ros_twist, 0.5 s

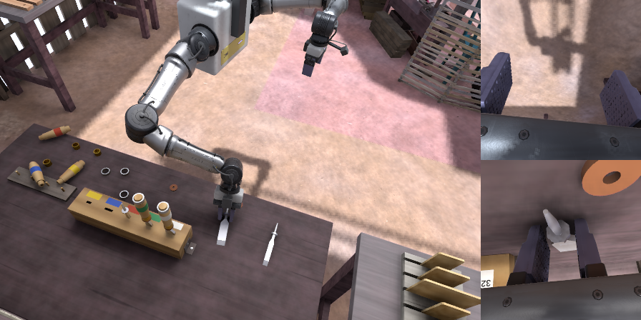R 437 -625 20, 18 -47 -86, 93 36 0, 29. L 449 3 277, 0 0 -100, 0 -100 0, 94. Base. Camera 678 -1064 983, -26 56 -79, 87 49 6

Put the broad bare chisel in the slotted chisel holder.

right_twist: {linear: {x: 0.000, y: 0.000, z: -0.002}, angular: {x: 0.00, y: 0.00, z: 0.00}}
right_gripper: {position: 0.025}
left_twist: {linear: {x: 0.000, y: 0.000, z: 0.000}, angular: {x: 0.00, y: 0.00, z: 0.00}}
left_gripper: {position: 0.094}
cmd_vel: {linear: {x: 0.000, y: 0.000}, angular: {z: 0.000}}
